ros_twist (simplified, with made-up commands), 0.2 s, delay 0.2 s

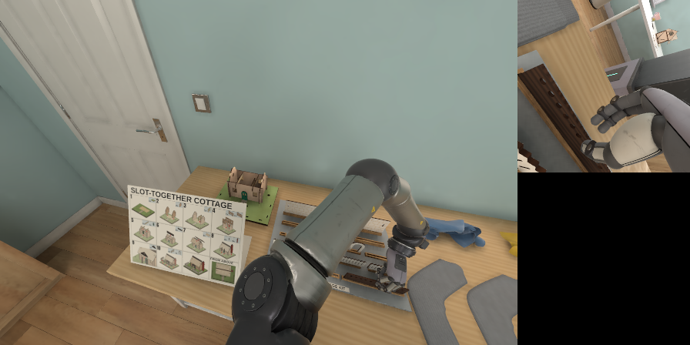R -242 -377 70, 28 0 -96, 0 100 0, 18, tips 13 24 105, 20 55 105, 6 55 105, -8 34 55. Base. Head -75 40. Camera 71 -85 677, 21 -74 -64, -96 -27 0

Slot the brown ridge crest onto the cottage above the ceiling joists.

twist: {linear: {x: 0.000, y: 0.002, z: -0.052}, angular: {x: 0.00, y: 0.00, z: 0.00}}
gripper: {position: 0.009}
thumb: {thumb_x: 0.002, thumb_y: 0.029, thumb_z: 0.004}
index: {index_x: -0.001, index_y: -0.029, index_z: -0.001}
middle: {middle_x: 0.000, middle_y: -0.025, middle_z: 0.000}
ring: {ring_x: 0.000, ring_y: 0.000, ring_z: 0.000}
cmd_vel: {linear: {x: 0.000, y: 0.000}, angular: {z: 0.00}}
head: {pan: 0.00, tilt: 0.00}
